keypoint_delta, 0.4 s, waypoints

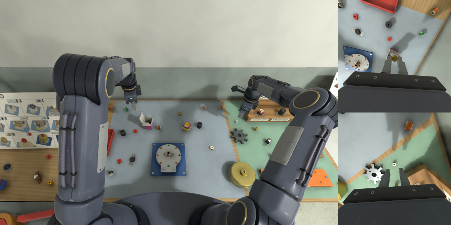R 395 709 540, 0 100 0, 50 0 87, 26. L -170 603 513, 0 100 0, -18 0 98, 16. Base. Head 0 52. Camera 1591, 0 79 61, 100 0 0

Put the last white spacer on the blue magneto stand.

R498567498 L500500500501500493499500508 B500500500
